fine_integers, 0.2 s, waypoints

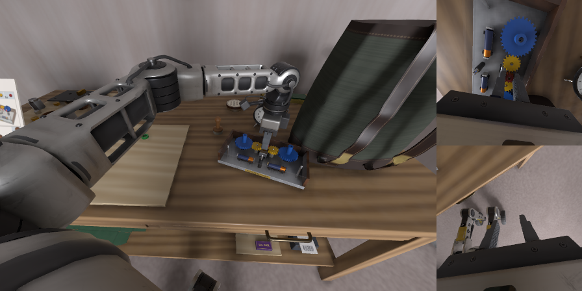R 329 -291 946, 0 0 -100, 16 -99 0, 44. L 536 76 841, 0 -1 -100, 100 7 0, 17. Base. Head 27 41. Camera 115 38 1172, 67 34 -66, 45 -89 0
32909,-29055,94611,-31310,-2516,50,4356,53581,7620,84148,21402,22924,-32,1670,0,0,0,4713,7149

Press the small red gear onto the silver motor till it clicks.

32915,-29044,94612,-31312,-2517,50,4406,53581,7620,83148,21445,22991,24,20,-1,3,-4,4694,7147
